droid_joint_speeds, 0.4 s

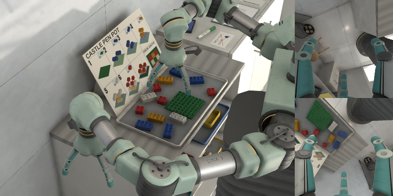R joints 100 32 -81 112 -120 124 128, 434 -120 1078, 0 0 -100, 0 100 0, 142, tips 0 -82 147, 71 41 147, -71 41 147. L joints 99 47 -87 83 -128 124 -97, 549 326 1061, 0 0 -100, 0 -100 0, 142, tips 0 82 147, 71 -41 147, -71 -41 147. Torso joints 378. Base. Camera 88 1199 2171, 24 -72 -65, -95 -31 0

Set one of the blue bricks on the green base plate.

[0.00, 0.01, 0.00, 0.01, 0.00, 0.00, 0.00, 0.00, 0.000, 0.000, 0.000, 0.000, 0.000, 0.000, 0.000, 0.000, 0.000, 0.00, 0.00, 0.00, 0.01, 0.00, 0.00, 0.01, 0.00, 0.000, 0.000, 0.000, 0.000, 0.000, 0.000, 0.000, 0.000, 0.000, 0.000, 0.000, 0.000, 0.000]
